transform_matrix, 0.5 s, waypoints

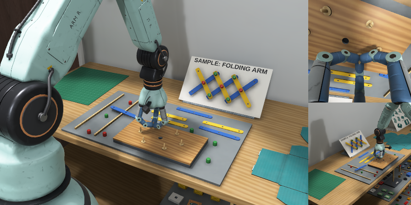R 424 -32 54, 0 1 -100, 25 97 1, 1, tips 0 -9 132, 8 4 132, -7 4 132. Base. Camera -335 -472 618, 76 44 -47, 49 -87 -1
matrix: -0.969 0.247 -0.003 0.424 0.247 0.969 0.009 -0.032 0.005 0.008 -1.000 0.054; gripper: 0.001; thumb: 0.000 -0.009 0.132; index: 0.008 0.004 0.132; middle: -0.007 0.004 0.132
base: 0.000 0.000 0.000

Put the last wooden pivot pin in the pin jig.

matrix: -0.969 0.247 -0.006 0.406 0.247 0.969 0.003 -0.069 0.007 0.001 -1.000 0.045; gripper: 0.000; thumb: 0.000 -0.007 0.130; index: 0.004 0.002 0.129; middle: -0.003 0.002 0.130
